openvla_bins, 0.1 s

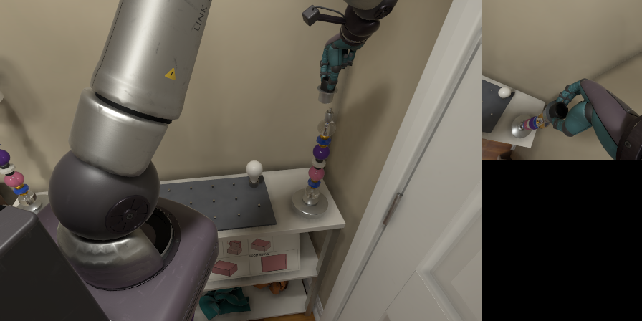R 221 -198 714, 0 77 63, 2 -63 77, 29, tips 15 24 124, 24 67 125, 6 68 125, -10 43 56, -22 41 51. Base. Camera 765, 0 -77 -64

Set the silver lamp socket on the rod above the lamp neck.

130 128 128 128 128 128 38 128 128 128 128 128 128 128 128 128 128 128 128 128 128 128 128 128 128
